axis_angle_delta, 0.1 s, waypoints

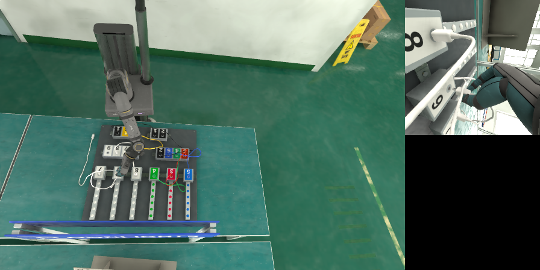R 551 -30 80, -7 -67 -74, 100 -10 0, 2, tips 14 30 104, 13 51 105, 6 38 53. Base. Camera 997 194 1366, -44 20 -88, 14 98 15

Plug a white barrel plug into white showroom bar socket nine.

position: 0.2 0.0 -0.8; rotation: -0.94 0.34 0.00 5.8; gripper: 0.0; thumb: 0.1 0.9 -0.3; index: 0.1 -0.8 -0.3; middle: 0.0 0.0 0.0
